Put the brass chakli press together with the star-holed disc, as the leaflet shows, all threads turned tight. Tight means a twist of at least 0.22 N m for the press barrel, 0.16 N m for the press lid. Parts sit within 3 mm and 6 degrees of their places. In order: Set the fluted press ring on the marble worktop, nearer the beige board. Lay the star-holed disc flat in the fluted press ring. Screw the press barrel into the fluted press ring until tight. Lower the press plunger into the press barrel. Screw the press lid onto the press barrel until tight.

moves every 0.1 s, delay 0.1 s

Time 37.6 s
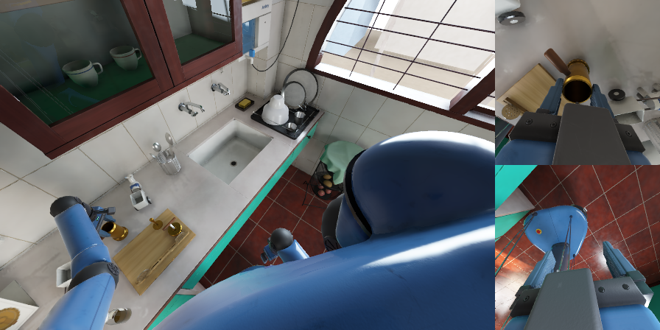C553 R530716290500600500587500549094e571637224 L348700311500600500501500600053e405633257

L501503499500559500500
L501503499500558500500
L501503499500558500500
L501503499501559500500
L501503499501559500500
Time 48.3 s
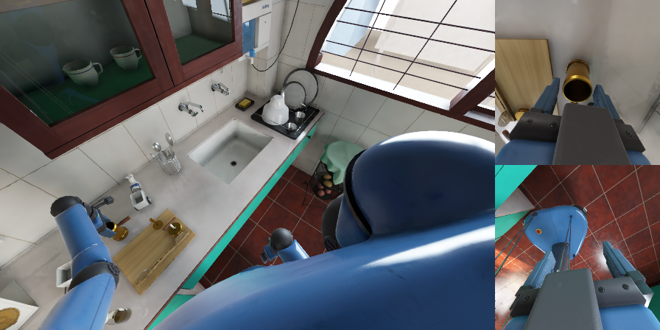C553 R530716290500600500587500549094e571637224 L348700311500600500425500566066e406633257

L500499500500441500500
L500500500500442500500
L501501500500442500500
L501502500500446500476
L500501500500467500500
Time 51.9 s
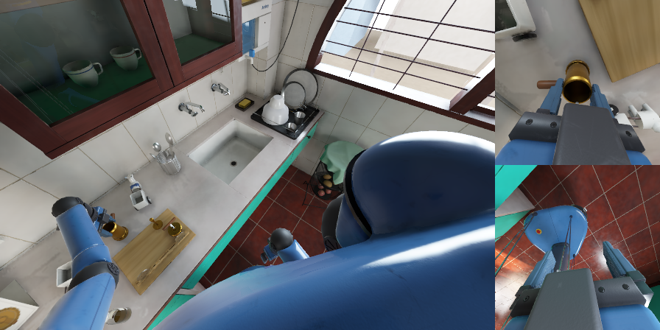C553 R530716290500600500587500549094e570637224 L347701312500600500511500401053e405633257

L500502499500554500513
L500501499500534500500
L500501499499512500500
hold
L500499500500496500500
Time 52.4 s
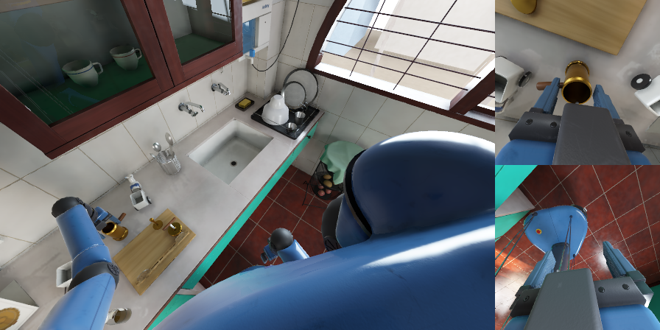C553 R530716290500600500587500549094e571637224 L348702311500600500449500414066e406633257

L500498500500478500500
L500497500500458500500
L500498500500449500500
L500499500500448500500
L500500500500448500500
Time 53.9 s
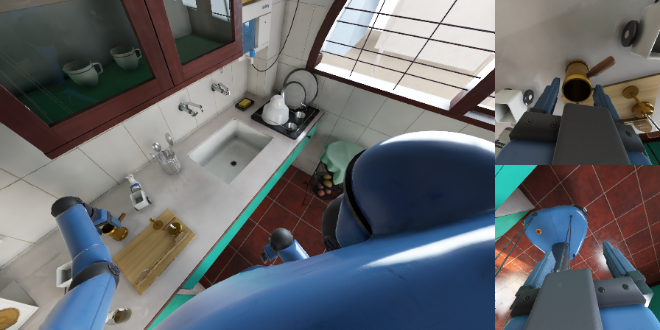C553 R530716290500600500587500549094e571637224 L348701311500600500586500552066e406634257

L500504500500451500476
L500503500500470500500
hold
L500500500500499500500
hold
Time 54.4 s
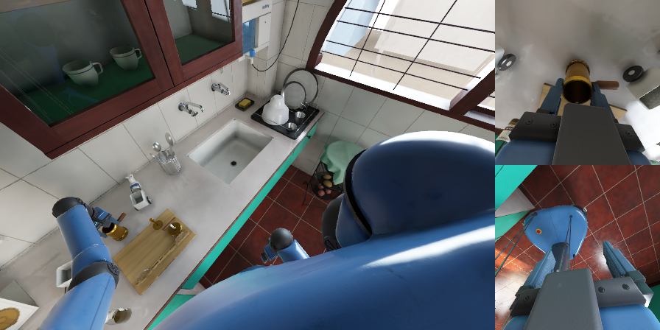C553 R530716290500600500587500549094e571637224 L348702311500600500544500590053e406633257

hold
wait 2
L500510500
L500518500500504500500
L501519499500523500500
L501518499499544499500
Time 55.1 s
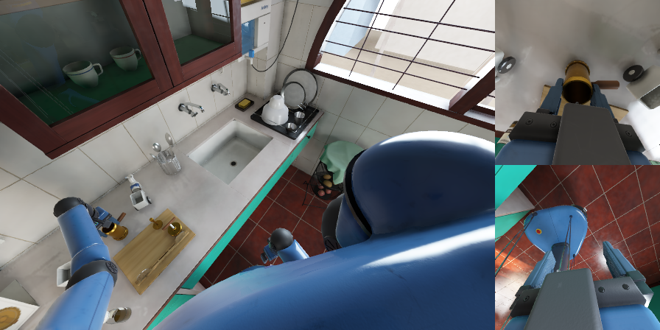C553 R529716290500600500587500549094e569637225 L346703313499600501551500586053e403632259

L501518498499554499500
L502518498499556499500
L502518499499555499500
L502518499498555500500
L502518499499556500500
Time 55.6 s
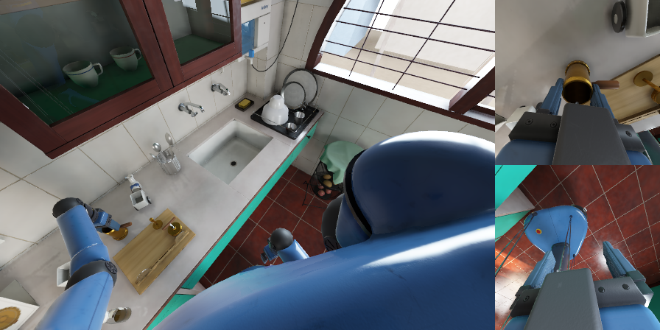C553 R529716290500600500587500549094e569637225 L346703313500600501600500492053e403632259

L502518499499556500500
L502518499499555501500
L502518499499552501500
L502518498499533501500
L501518497
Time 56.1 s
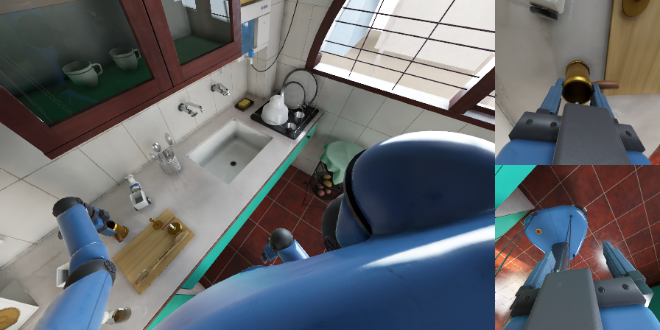C553 R529716290500600500587500549094e569637225 L346703313501600501556500417053e403632259

hold
hold
L500508498
L500500500499501501510
L500498500499501501507
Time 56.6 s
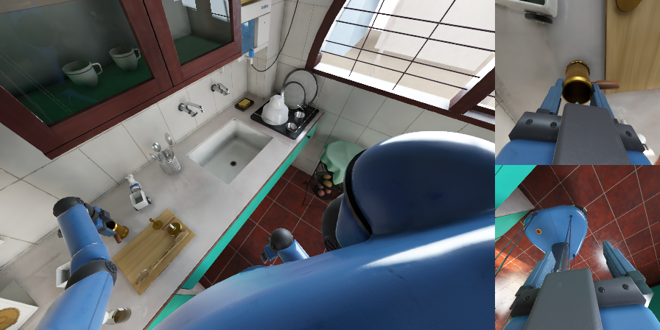C553 R530716290500600500587500549094e570637224 L347703312501600501555500416053e404632258

hold
hold
hold
L501498500
hold
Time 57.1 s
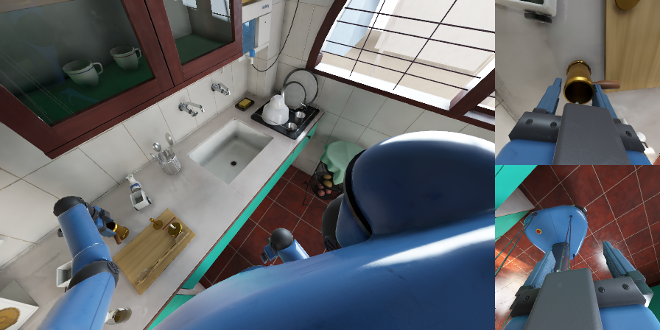C553 R530716290500600500587500549094e571637224 L348702312500600500554500416060e405633258

hold
hold
hold
hold
L500486500
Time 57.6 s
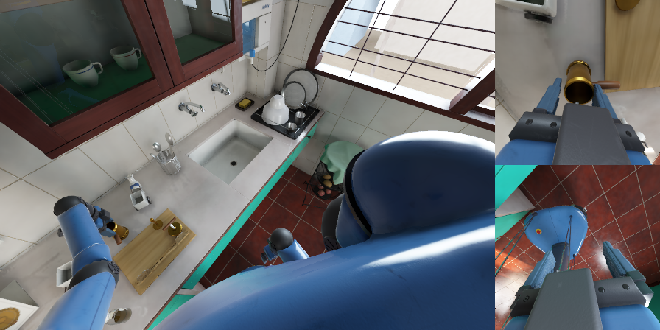C553 R530716290500600500587500549094e571637224 L348702312500600500554500416060e406633258

L501473501500499500480
L510470502500493500500
L522474505500486499500
L535488508500479499500
L545500510500474500500
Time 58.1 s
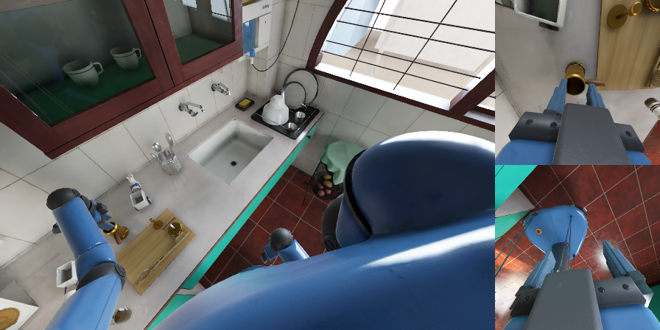C553 R530716290500600500587500549094e571637224 L355689314500600500566500425040e409635257

L550504510500469500500
L549502510500466500500
L548503510500466499500
L547504510500468499500
L539505508500476499500
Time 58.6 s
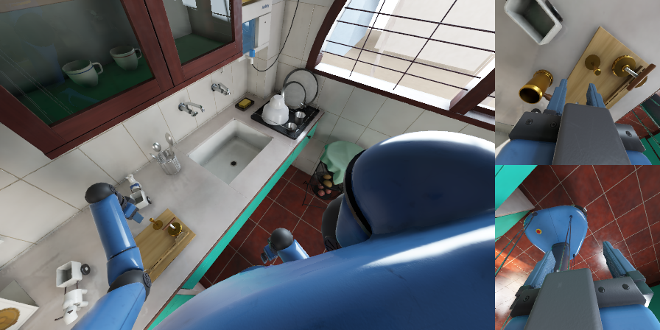C553 R530716290500600500587500549094e571637224 L384691320500600500598500482040e426644253

L528505506500484499500
L515503503500492500500
hold
hold
L499500500500500499500
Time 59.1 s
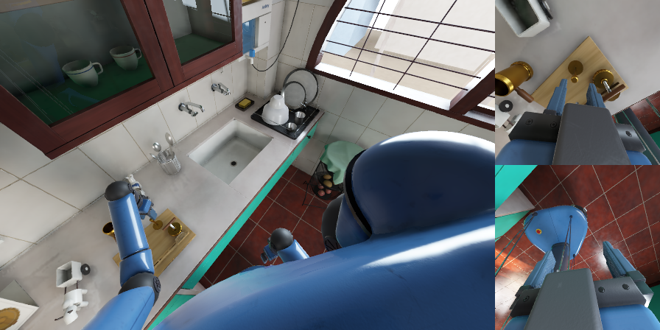C553 R530716290500600500587500549094e571637224 L392692322499600500600501497040e429645252

hold
hold
hold
L498507499
L495514499
L496516499
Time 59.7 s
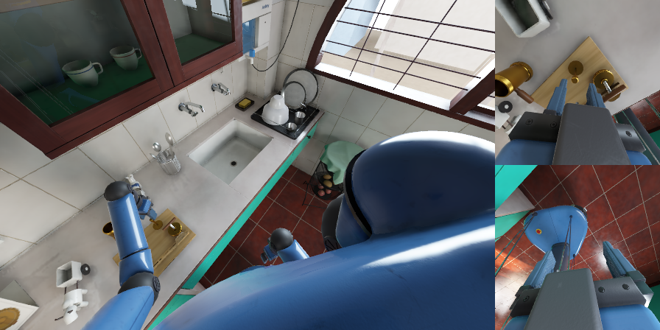C553 R530716289500600500587500549094e571637224 L391694322500600500600500497040e429645252

L499514500
L500512499
L500509499
L500505500
hold
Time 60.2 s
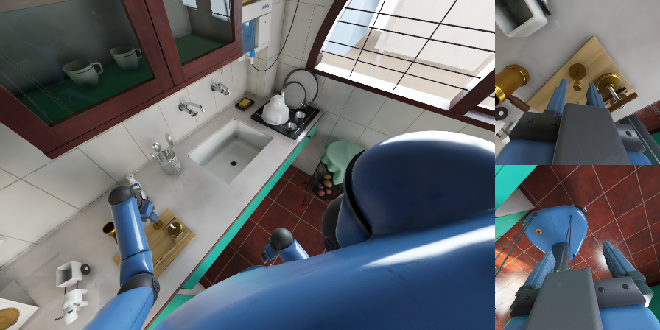C553 R530716289500600500587500549094e571637224 L390701321500600500600500497040e429645252

hold
L500500500500500500467
hold
hold
hold
hold
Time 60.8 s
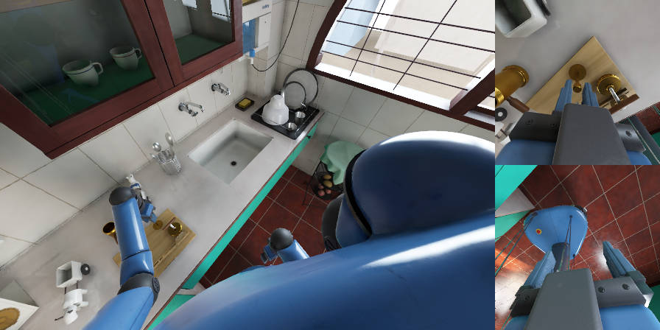C553 R530716290500600500587500549094e571637224 L390702322500600500600500497016e429645252

hold
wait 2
L501485500
L501469501
L503458506499498501500
L504453511500497503500
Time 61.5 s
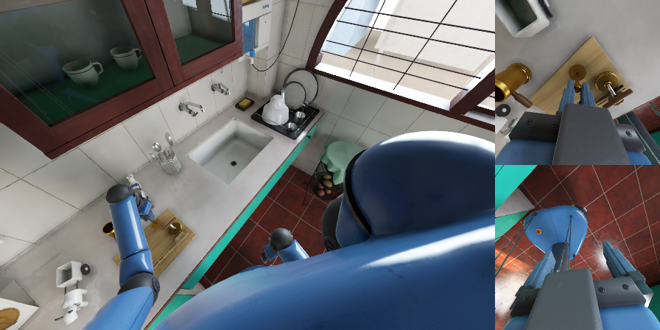C553 R530716289500600500587500549094e571637224 L391695322500600500600500497015e429645252

L493452514504497507500
L479457513507496509500
L464469506506496507500
L453483498501496504500
L448494492495496499500
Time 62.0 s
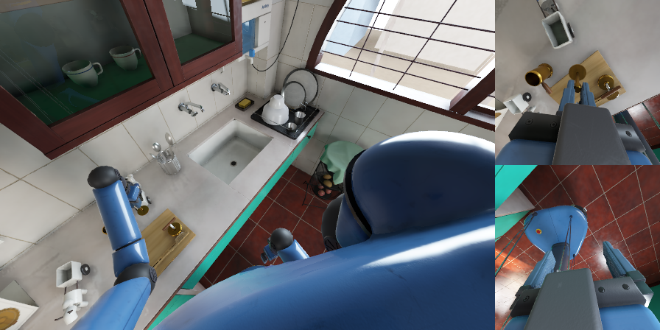C553 R530716289500600500587500549094e570637224 L382672327489599507599511504015e425642258

L449501488490496495500
L454506487487496493500
L458508486485497492500
L464508487488498494500
L471507488493498496500
